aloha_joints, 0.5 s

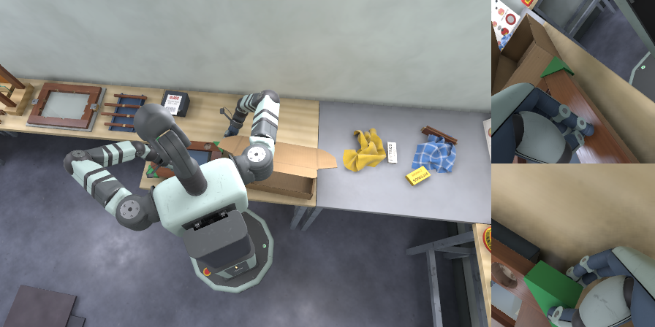R joints 80 35 43 71 23 -58 16, 382 -159 48, -56 83 -1, 3 0 -100, 22, tips 13 20 104, 20 55 105, 5 55 105, -9 36 47. L joints 91 33 52 112 28 -15 -135, 319 68 69, 0 0 -100, 50 86 0, 0, tips 12 -40 98, 21 -37 104, 4 -37 103, -8 -35 51. Torso joints 780. Base. Camera -293 -58 1397, 37 -12 -92, -40 -92 -4
[1.596, 0.581, 0.908, 1.951, 0.496, -0.261, -2.361, 0.00, 0.012, -0.040, 0.098, 0.021, -0.037, 0.104, 0.004, -0.037, 0.103, -0.008, -0.035, 0.051, 1.405, 0.619, 0.747, 1.241, 0.401, -1.018, 0.285, 0.27, 0.013, 0.020, 0.104, 0.020, 0.055, 0.105, 0.005, 0.055, 0.105, -0.009, 0.036, 0.047, 0.780, 0.000, 0.000, 0.000]

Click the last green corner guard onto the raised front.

[1.576, 0.580, 0.898, 1.930, 0.485, -0.252, -2.381, 0.00, 0.006, -0.037, 0.099, 0.024, -0.043, 0.105, 0.004, -0.038, 0.104, -0.008, -0.035, 0.051, 1.405, 0.616, 0.764, 1.273, 0.402, -0.987, 0.304, 0.09, 0.015, 0.042, 0.097, 0.018, 0.042, 0.101, 0.004, 0.044, 0.100, -0.009, 0.036, 0.047, 0.779, 0.000, 0.000, 0.000]
